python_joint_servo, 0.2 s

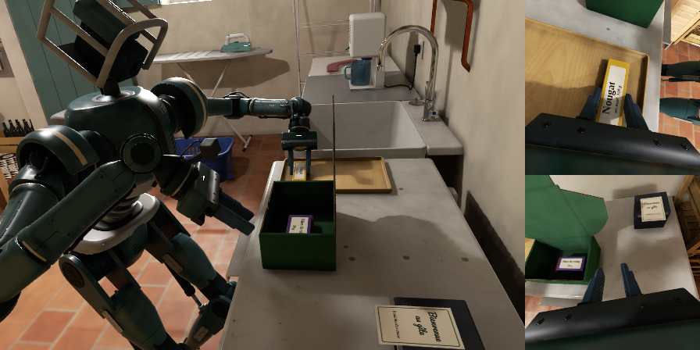R joints 68 62 -45 125 -107 77 29, 481 -200 184, 63 35 -70, 48 -88 0, 30. L joints -11 73 12 113 -72 74 -56, 382 322 21, 19 -62 -76, -95 -31 1, 39. Torso joints 314. Base. Camera 779 -694 554, -41 80 -44, 90 42 -9
right.servo_j([1.185, 1.079, -0.781, 2.187, -1.861, 1.338, 0.514])
right.gripper.move(0.030)
left.servo_j([-0.185, 1.269, 0.204, 1.967, -1.265, 1.285, -0.979])
left.gripper.move(0.039)
torso.move(0.314)
base.move(0.000, 0.000, 0.000)

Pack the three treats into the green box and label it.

left.servo_j([-0.184, 1.274, 0.214, 1.971, -1.259, 1.291, -0.972])
left.gripper.move(0.029)
